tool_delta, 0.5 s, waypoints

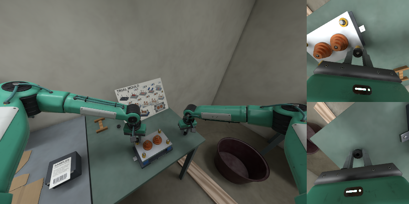R 227 622 466, 1 100 0, -98 1 -19, 28. L -97 532 348, -1 100 -1, -100 0 7, 28. Base. Camera 640, 0 59 81, 100 0 0

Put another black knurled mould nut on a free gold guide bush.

R514529404501500486490 L501501502500500500490 B500500500
